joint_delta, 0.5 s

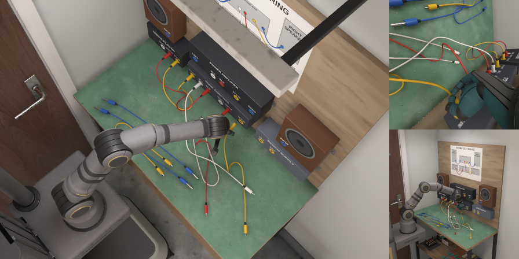R joints 12 33 -11 82 -147 -49 38, 587 -143 118, 50 -43 -75, 4 88 -48, 0, tips 14 30 91, 16 42 92, 6 38 52. Torso joints 539. Base. Camera 86 -510 1593, 26 28 -92, 73 -68 0

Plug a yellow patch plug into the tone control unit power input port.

R471605432322495324646500t501510495i502490493m500500500 B500500500
